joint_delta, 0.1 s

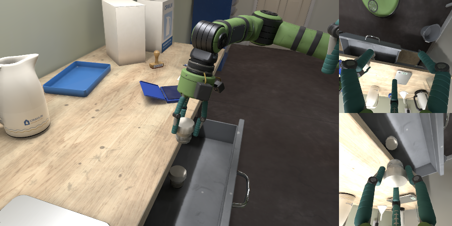R joints 105 58 -100 88 95 -78 -19, 561 -323 222, 25 9 -96, -73 67 -12, 53. L joints 142 -10 -133 38 -22 108 -143, 477 -7 481, 0 0 -100, 0 100 0, 102. Torso joints 620. Camera 820 153 594, -35 -78 -52, -92 39 4

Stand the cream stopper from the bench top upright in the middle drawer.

R483549493627493528483490 L498498500496499502499500
